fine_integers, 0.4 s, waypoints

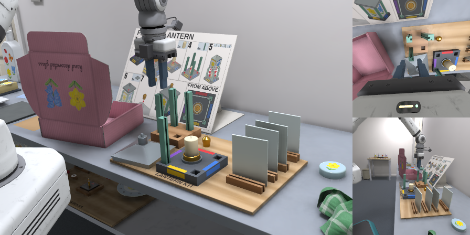R 604 -196 181, 0 0 -100, -52 -85 0, 32. Base. Camera -460 -426 488, 92 16 -35, 15 -99 -6
60424,-19638,18116,30233,-8457,-42,3207,0,0,0

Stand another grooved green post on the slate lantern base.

60375,-19643,14068,30244,-8464,12,3123,14,0,1
